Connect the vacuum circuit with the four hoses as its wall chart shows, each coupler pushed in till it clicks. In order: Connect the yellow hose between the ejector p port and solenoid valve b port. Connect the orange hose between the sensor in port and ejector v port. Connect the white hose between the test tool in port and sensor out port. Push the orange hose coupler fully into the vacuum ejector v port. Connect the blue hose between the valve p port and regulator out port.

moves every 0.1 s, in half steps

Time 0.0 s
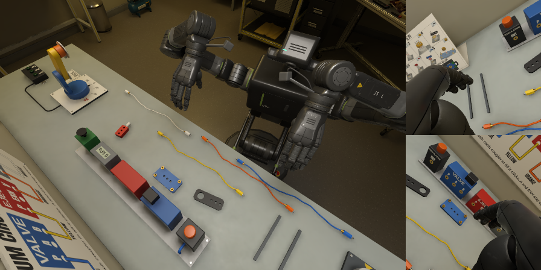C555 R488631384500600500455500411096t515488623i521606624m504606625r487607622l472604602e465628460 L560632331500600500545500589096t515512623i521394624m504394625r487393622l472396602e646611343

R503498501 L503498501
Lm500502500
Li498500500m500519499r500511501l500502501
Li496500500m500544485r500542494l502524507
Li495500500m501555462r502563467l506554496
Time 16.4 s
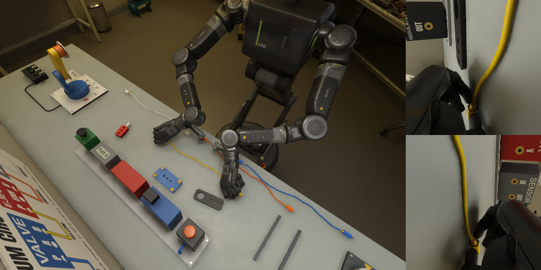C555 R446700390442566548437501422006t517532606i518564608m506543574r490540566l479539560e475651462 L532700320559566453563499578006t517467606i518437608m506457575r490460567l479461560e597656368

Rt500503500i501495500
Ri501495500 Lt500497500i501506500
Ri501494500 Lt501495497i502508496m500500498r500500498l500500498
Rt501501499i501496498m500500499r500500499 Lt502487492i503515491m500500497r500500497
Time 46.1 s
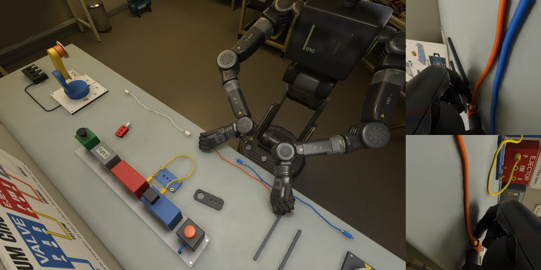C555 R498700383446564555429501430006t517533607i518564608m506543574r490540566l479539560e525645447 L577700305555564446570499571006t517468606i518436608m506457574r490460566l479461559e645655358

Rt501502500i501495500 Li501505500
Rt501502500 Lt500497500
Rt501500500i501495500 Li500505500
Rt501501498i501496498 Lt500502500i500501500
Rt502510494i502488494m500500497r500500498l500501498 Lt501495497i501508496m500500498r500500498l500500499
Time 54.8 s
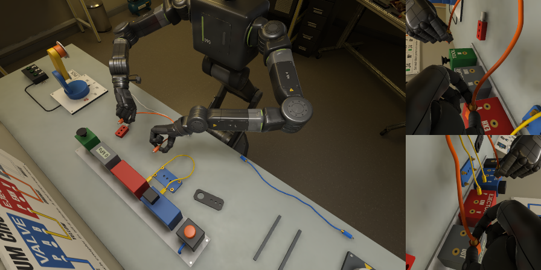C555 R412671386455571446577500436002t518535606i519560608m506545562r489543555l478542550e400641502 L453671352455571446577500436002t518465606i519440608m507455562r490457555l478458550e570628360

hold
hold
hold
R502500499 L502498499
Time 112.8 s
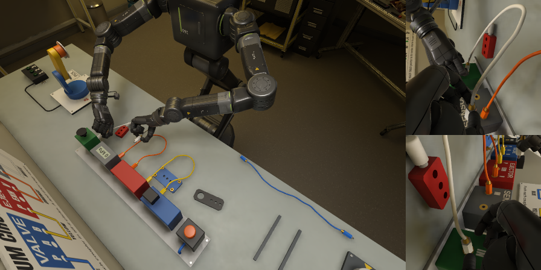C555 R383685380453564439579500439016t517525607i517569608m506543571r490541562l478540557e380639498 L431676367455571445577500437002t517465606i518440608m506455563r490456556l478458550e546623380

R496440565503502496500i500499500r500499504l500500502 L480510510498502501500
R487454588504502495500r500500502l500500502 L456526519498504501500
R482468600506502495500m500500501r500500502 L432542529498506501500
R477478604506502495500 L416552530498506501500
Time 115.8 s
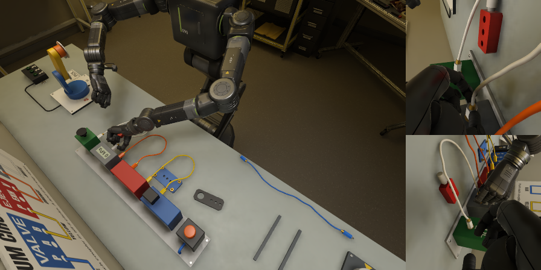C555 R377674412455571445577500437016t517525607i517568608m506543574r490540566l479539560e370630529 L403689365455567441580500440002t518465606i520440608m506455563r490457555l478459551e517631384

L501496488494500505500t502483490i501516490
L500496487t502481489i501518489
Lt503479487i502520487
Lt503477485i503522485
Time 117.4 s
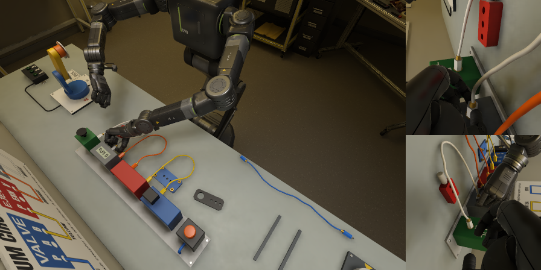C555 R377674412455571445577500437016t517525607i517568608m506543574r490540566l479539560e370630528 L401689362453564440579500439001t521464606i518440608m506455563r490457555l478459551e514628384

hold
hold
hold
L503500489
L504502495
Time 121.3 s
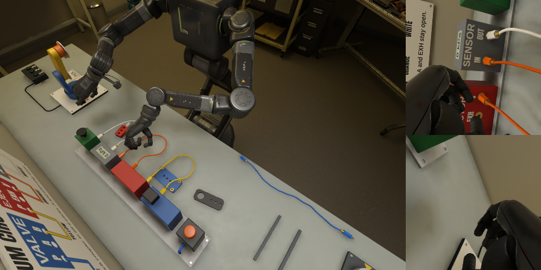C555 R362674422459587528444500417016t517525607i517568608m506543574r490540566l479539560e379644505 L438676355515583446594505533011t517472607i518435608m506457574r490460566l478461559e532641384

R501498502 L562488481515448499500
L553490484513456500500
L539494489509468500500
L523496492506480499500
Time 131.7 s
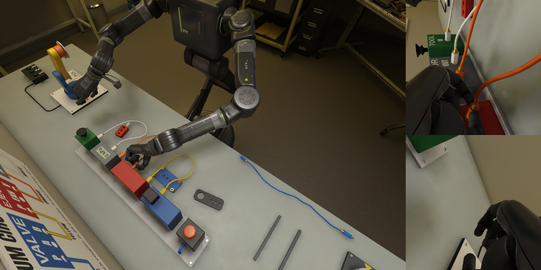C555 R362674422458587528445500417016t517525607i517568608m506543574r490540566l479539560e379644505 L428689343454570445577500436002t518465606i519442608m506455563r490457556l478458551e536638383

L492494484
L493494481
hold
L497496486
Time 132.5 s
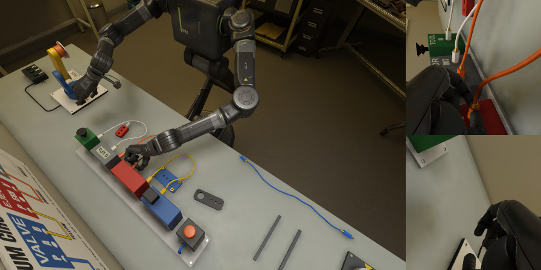C555 R362674422458587528444500417016t517525607i517568608m506543574r490540566l479539560e379644505 L427689342454569445577500436002t520465606i519442608m506455563r490457556l478458551e535638384

hold
hold
hold
Lt501488493i502512493
Lt500500499i500501500
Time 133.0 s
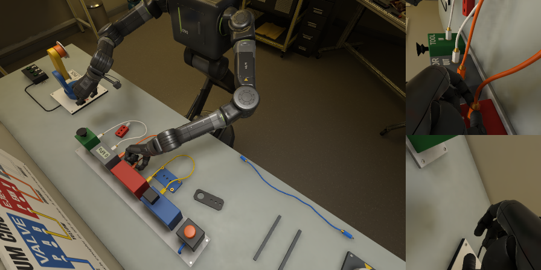C555 R362674422458587528444500417016t517525607i517568608m506543574r490540566l479539560e379644505 L427689342454569444577500436002t520465606i519442608m506455563r490457556l478458551e535638383

Lt500501500i500499500
Lt500502500i499498500
Lt500503501i499498500
Lt500503500i499498500
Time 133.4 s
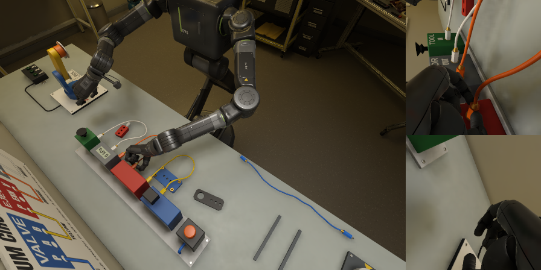C555 R362674422458587528445500417016t517525607i517568608m506543574r490540566l479539560e379644505 L427689342454570444577500437005t520468606i519439609m506455563r490457556l478458551e536638383

Lt499508501i499491499m500501504r500501502l501502502
Lt498506501i499492499m500502507r500502506l500501503
Lt498504500i499495499m500502507r500501505l501502505
Lm500500506l500501503
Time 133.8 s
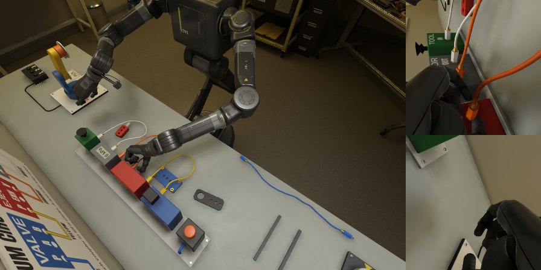C555 R362674422458587528444500417016t517525607i517568608m506543574r490540566l479539560e379644505 L427689342454570444577500437015t518475607i517431608m506457569r490459561l478460554e536638383

Lt499500499m500500505r500500502
Lt499500500r500500502l500500502
L501496502m500500502r500500502
Lr500500502
Lr500500502l501500502
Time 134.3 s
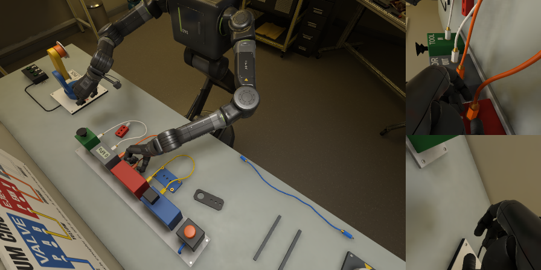C555 R362674422458587528444500417016t517525607i517568608m506543574r490540566l479539560e379644505 L427689342454570444577500437015t517475606i517431608m506457574r490459564l478460558e536638383

L501496502
L502484504r500501501
L504464507r500501501
L508450511500494500500
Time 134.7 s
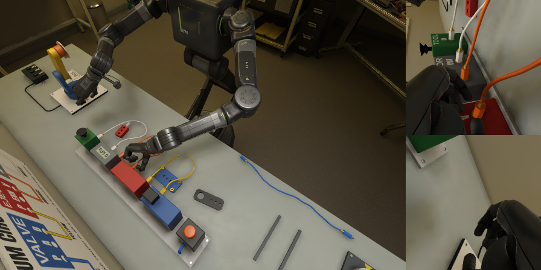C555 R362674422458587528444500417016t517525607i517568608m506543574r490540566l479539560e379644505 L428685343455569444578500437015t517475607i517431608m506457574r490460566l479460559e536637383

L515444515504484498500e526446484
L520456517506472499500e527446486
L520472517509462500500e524472494
L518488518512456501500e518510504
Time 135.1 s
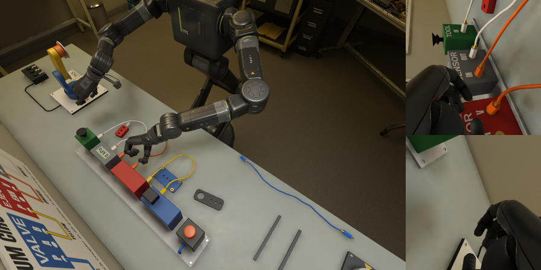C555 R362674422458587528444500417016t517525607i517568608m506543574r490540566l479539560e379644505 L432678345466572440588502453015t517475607i517431608m506457574r490460566l479460559e542628381

L519492515512452501500e512536510
L523490513512446501500
L524488512512442501500
L523486513512442501500
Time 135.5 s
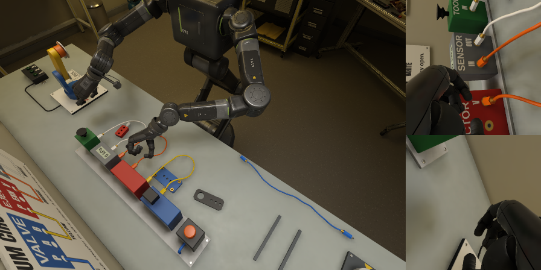C555 R362674422458587528444500417016t517525607i517568608m506543574r490540566l479539560e379644505 L437677347488577438599504486015t517475607i517431608m506457574r490460566l479460559e544635383

L523488513512442501500
L524488512512442498500
L524490512512444498500
L524490512512444498500
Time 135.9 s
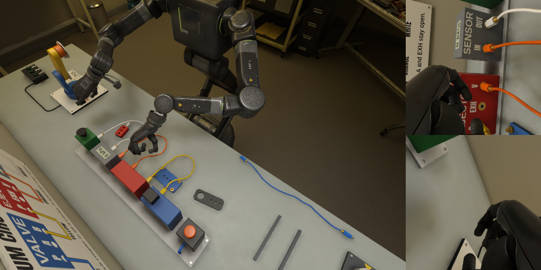C555 R362674422458587528444500417016t517525607i517568608m506543574r490540566l479539560e379644505 L441676349508582443598504519015t517475607i517431608m506457574r490460566l479460559e540639384

L524490512512444501500
L524490512512444501500
L521492510511454499500e466498500
L515494508508466498500
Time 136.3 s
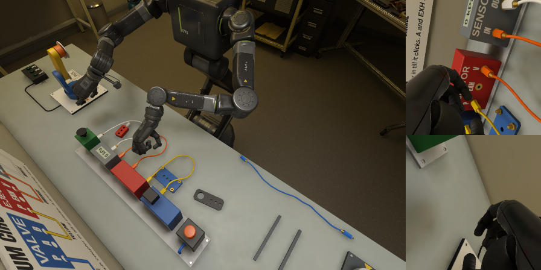C555 R362674422458587528444500417016t517525607i517568608m506543574r490540566l479539560e379644505 L446675352525586456586502552015t517475607i517431608m506457574r490460566l479460559e534640384

L509494504504480498500
L504496503502492499500
hold
hold
hold
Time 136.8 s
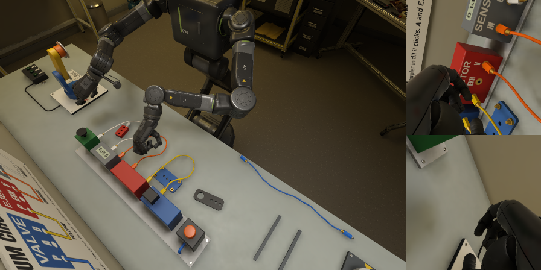C555 R362674422458587528444500417016t517525607i517568608m506543574r490540566l479539560e379644505 L448674352530586460581500559015t517475607i517431608m506457574r490460566l479460559e532640384

B500501500
B498505500
B496511500
L505498502 B494518500
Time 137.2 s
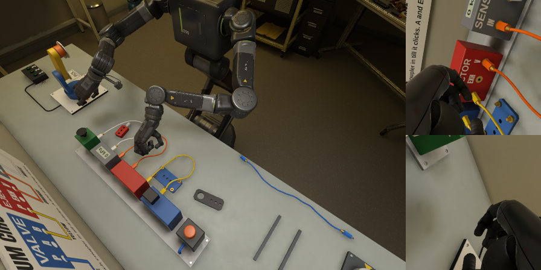C555 R364675421459587528444500417016t517525607i517568608m506543574r490540566l479539560e381644505 L450674351530586459581500559015t517475607i517431608m506457574r490460566l479460559e534640383

B492524500
B490529500
B488534500
B486540500
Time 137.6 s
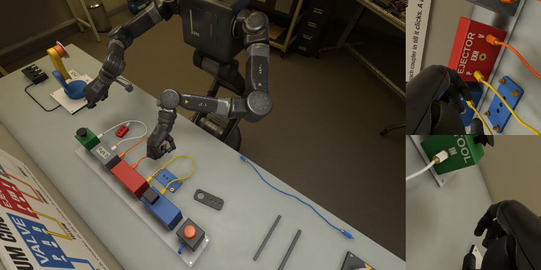C555 R376674417459587528445500417016t517525607i517568608m506543574r490540566l479539560e393644500 L461674347530586459581500559015t517475607i517431608m506457574r490460566l479460559e546640379

B484544500
B483549500
B481553500
B480558500
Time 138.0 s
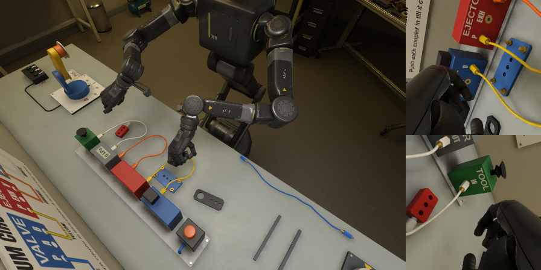C555 R399675409459587528444500417016t517525607i517568608m506543574r490540566l479539560e413644493 L484674339530586459581500559015t517475607i517431608m506457574r490460566l479460559e566640372

B479561500
B478564500
B477565500
B476569499
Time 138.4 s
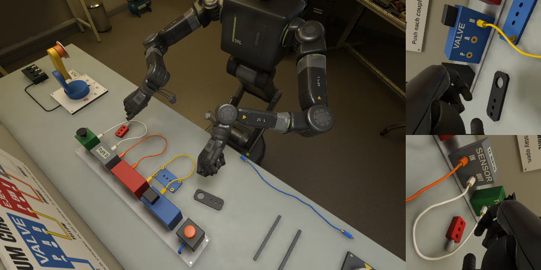C555 R426675399459587528444500417016t517525607i517568608m506543574r490540566l479539560e439644484 L511674329530586459581500559015t517475607i517431608m506457574r490460566l479460559e592640363

B475571499
B475571500
B475571500
B475572500
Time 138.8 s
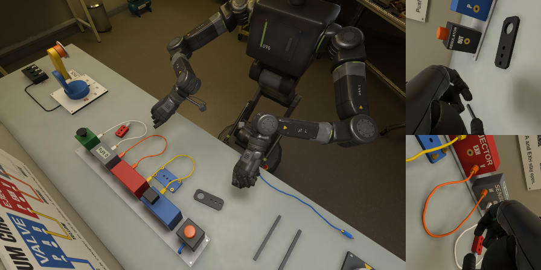C555 R456674389459587528444500417016t517525607i517568608m506543574r490540566l479539560e469644474 L541674319530586459581500559015t517475607i517431608m506457574r490460566l479460559e621640352

B475571500
B475570500
B476570500
B476568500
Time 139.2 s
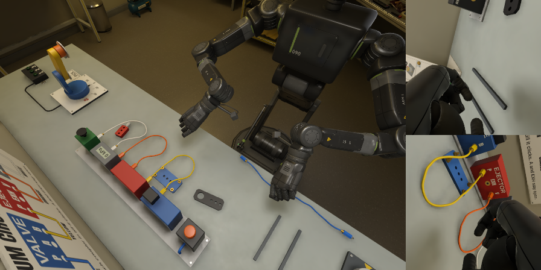C555 R485674378458587528444500417016t517525607i517568608m506543574r490540566l479539560e499644463 L570674308530586459581500559015t517475607i517431608m506457574r490460566l479460559e651640341

B477565500
B478561499
B480557500
B481554500
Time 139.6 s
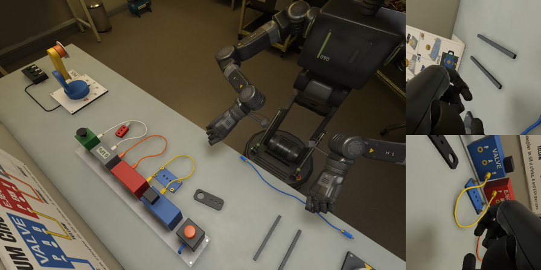C555 R511674369458587528444500417016t517525607i517568608m506543574r490540566l479539560e525644454 L596674299530587460581500559015t517475607i517431608m506457574r490460566l479460559e677640332

B483551500
B485545500
B486540500
B487536500
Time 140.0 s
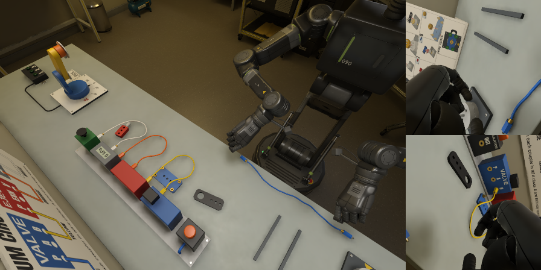C555 R529674362458587528444500417016t517525607i517568608m506543574r490540566l479539560e544644447 L614675292530587460581500559015t517475607i517431608m506457574r490460566l479460559e696640325

B489530500
B492524500
B494518500
B496513500
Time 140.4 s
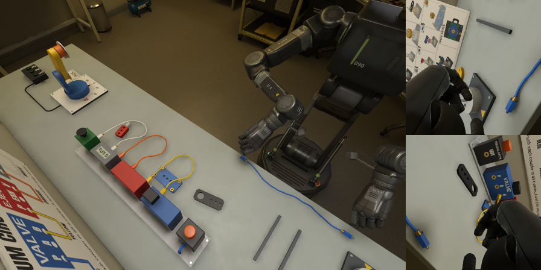C555 R539674359458587528444500417016t517525607i517568608m506543574r490540566l479539560e555644443 L624674289529587460581500559015t517475607i517431608m506457574r490460566l479460559e707640321

hold
hold
hold
hold
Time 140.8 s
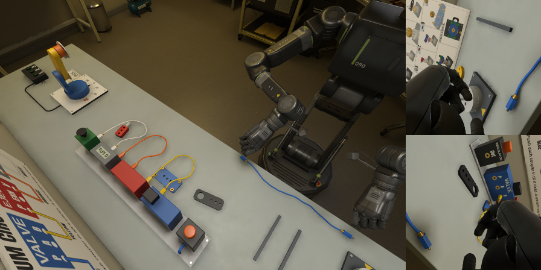C555 R539675359459587528444500417016t517525607i517568608m506543574r490540566l479539560e556644442 L624674289530586459581500559015t517475607i517431608m506457574r490460566l479460559e708640321

hold
hold
R504508500505504504500t500501500 L501510497496496497500t500499500
R504522498508510507500t500504499i501497499r500500499l500500499 L497522495492490493500t500496499i500503499m500500499r500500499
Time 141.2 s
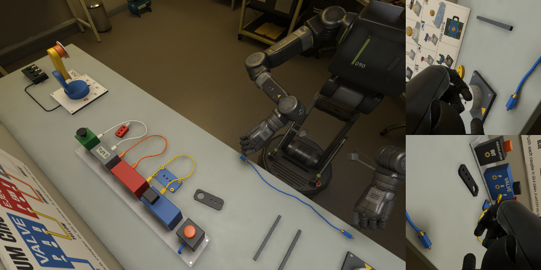C555 R539675359458586530443501418016t517525607i517568608m506543574r490540566l479539560e556644442 L624676289531586459580500560015t517474607i517431607m506457574r490460566l479460559e708640321

R503540496514516513500t500502500i500498500r499500500l500501500 L493540490488484486500t500498500i500502500m500500501r500500501
R503550494518520518500t500504499i501496499m500500499r500500499l500500499 L492550489484480481500t500496499i500504499m500500499r500500499
R505556493520522521500t499500500i500500501m500500501r500500501l500500501 L491558487480478479500t500501500i500500501m500500501r500500501
R508556494520522521500t500499500i500501500 L493558486480478479500t500497499i500504499m500500499r500500499
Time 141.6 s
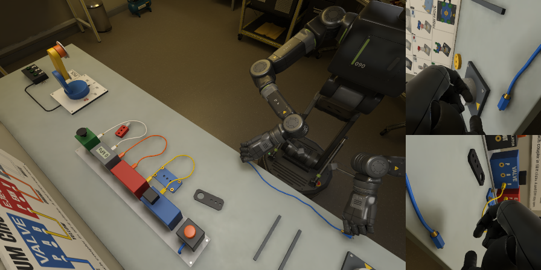C555 R539685358454576545432503426011t517528606i518565608m506543574r490540566l479539560e562647433 L623685286547576455571497570011t517471606i517434607m506457574r490460566l479460559e699644324

R507554496519520519500t500499500m500500501 L494556488481480481500t500502501i500499501m500500501r500500501
R505552497518518518500 L495552491482484482500
R504550498515510515500l500500499 L497550495485490485500
R504548498510504511500 L499546498489496488500t500501500
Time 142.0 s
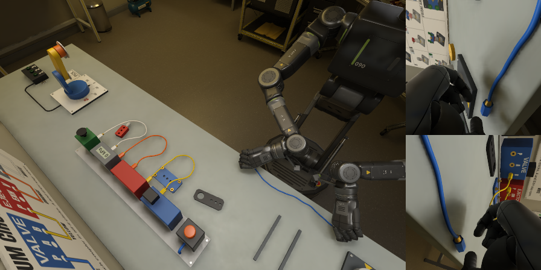C555 R540695358451565558425503434012t517528606i518567608m506543575r490540567l479539560e570650424 L623695283559566453564497577012t517473607i518434608m506457574r490460566l479460559e688648329

R503536501505500506500 L501538502
R501526502 L501528502l500501500
R501518502 L501518502
R501516502 L501514502
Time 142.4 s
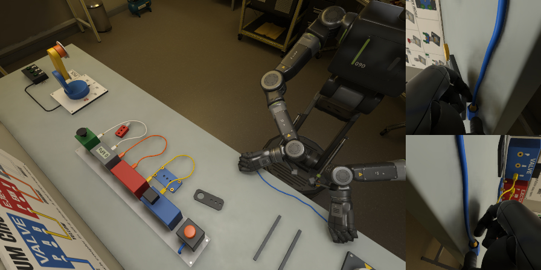C555 R540700358450563559425502434012t517528606i517567607m506543575r490540567l478539559e573653423 L623700283560563452564498577012t517473606i517434607m506457575r490460566l478461559e686650331

R501512502 L500514504
hold
Ri500500501
Rt501499501
hold
Rt501504501i501496501 Lt501495501i501504501
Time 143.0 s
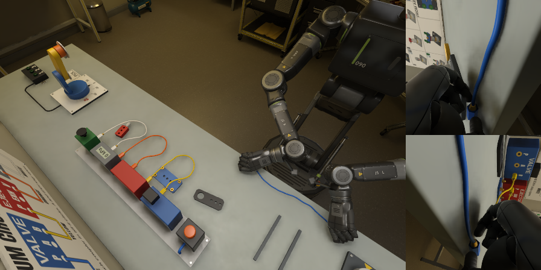C555 R540700358450563559425501434012t517528606i517567607m506543575r490540567l478539559e573653422 L623700283560564451564499577012t517473606i517434607m506457575r490460566l478461559e686651331

Lt501495500
Li501505500
Rt501503500i501495500 L502514504i501505500
Li501505500
